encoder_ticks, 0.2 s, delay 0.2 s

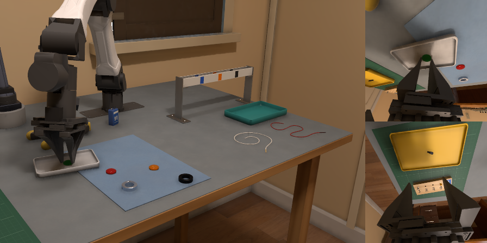R joints 1 25 74 81 89 -3, 399 -294 118, -1 2 -100, -7 100 2, 75. L joints 44 27 94 44 90 0, 351 20 21, 20 -18 -96, 69 72 0, 21. Camera 1096 -291 391, -72 61 -34, 64 77 3
2056,2336,2892,2969,3057,2013,75,2548,2351,3115,2547,3075,2052,21

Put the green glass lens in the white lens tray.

2056,2336,2892,2969,3057,2013,75,2548,2351,3115,2546,3074,2051,31
